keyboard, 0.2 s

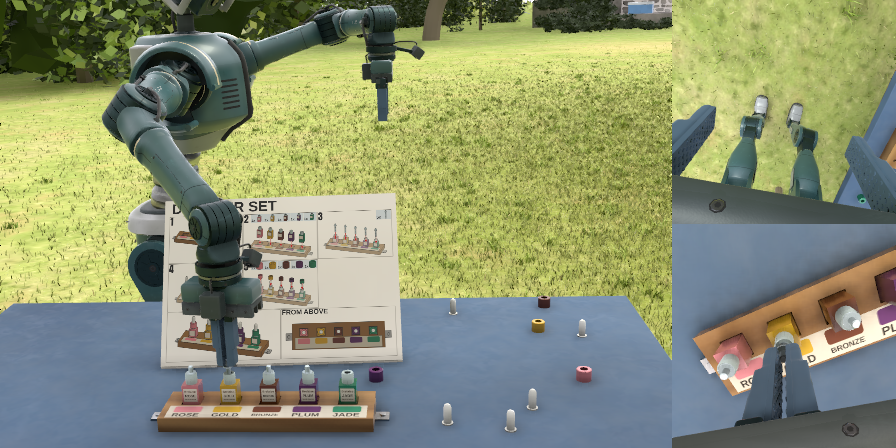R -187 518 1218, 1 100 0, 96 -1 -27, 6. L 98 262 2006, 0 100 0, -8 0 -100, 110. Base. Camera 612, -1 25 97, 100 4 0

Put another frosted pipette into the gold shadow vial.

R> f5 x5
